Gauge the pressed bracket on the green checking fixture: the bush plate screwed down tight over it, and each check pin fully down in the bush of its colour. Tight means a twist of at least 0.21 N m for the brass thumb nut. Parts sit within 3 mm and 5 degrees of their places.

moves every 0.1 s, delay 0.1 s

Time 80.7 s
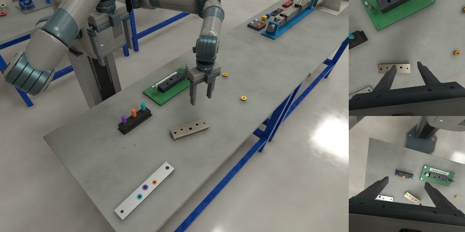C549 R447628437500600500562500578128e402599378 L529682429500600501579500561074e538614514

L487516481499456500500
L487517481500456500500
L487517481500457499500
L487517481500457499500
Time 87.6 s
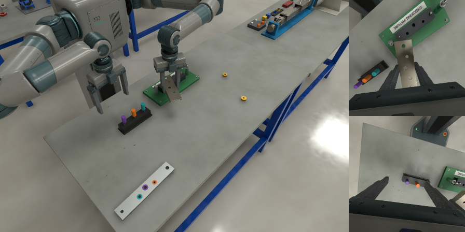C549 R439672419500600500562500578128e370618371 L497684457501600499598500518053e545613527

L500499553501542500500e516503538
L501500553501543500500e515504539
L501500553501543500500e513504539
R499499501 L501501551501542501500e512507540
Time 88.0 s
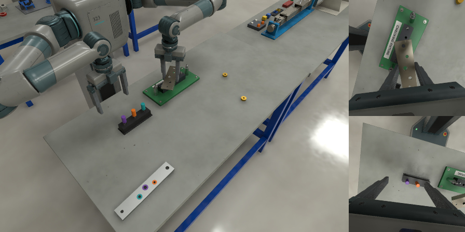C549 R439672419500600500562500578128e370618371 L497684473501600499596499471053e549614537

L500503545501537501500e509506535
L500507537501530500500
L500511523501519500500
L499514511
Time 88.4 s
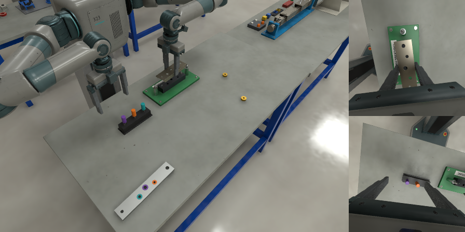C549 R438672419500600500562500578128e370618371 L497687489500600500572499431053e553617552

L499511503
L499507501
hold
hold
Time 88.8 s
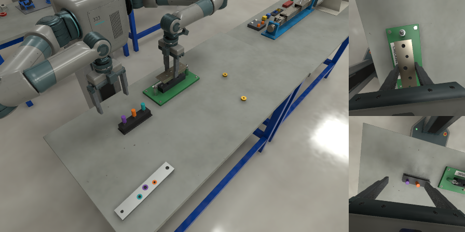C549 R438672419500600500562500578128e370618371 L497690489500600500571500430053e554619552

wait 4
R500499502
R500498503 L499499501
hold
hold
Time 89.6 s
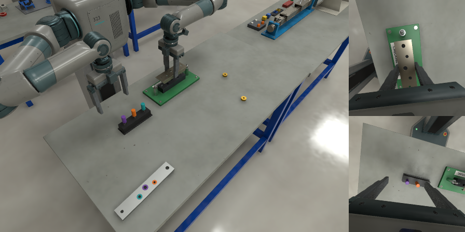C549 R439672420500600500562500578128e370618371 L497690489500600500571500430053e554620552

R499499501
L500498501
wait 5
L500499501
L500502501
L501504501
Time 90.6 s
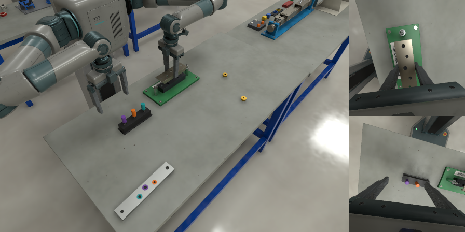C549 R438672420500600500562500578128e370618371 L497691489500600500571500430053e554620552

L500505501
L500504501
L499504501
L499504501
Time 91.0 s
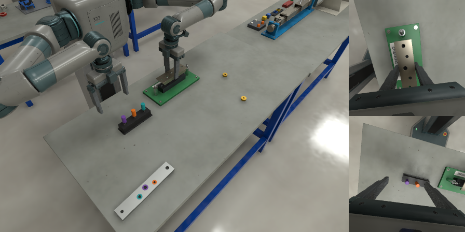C549 R438672420500600500562500578128e370618371 L498693489500600500571500430053e554621552

L499505501
L500505501
L500505501
L500505501
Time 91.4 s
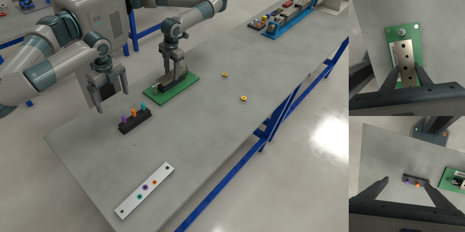C549 R438672420500600500562500578128e370618371 L497695489500600500571500430053e554623552

L499505501
L499504501
L499504501
L500505501
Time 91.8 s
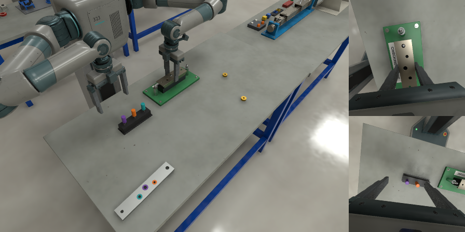C549 R438672420500600500562500578128e370618371 L497697489500600500571500430053e554625552

L500505501
L500505501
L500504501
L499504502
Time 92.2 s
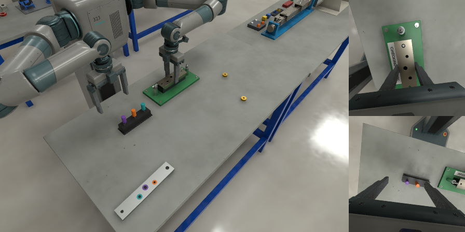C549 R438672420500600500562500578128e370618371 L497700489500600500571500430053e554626552

L499504501
L499505501
L500505501
L500504501
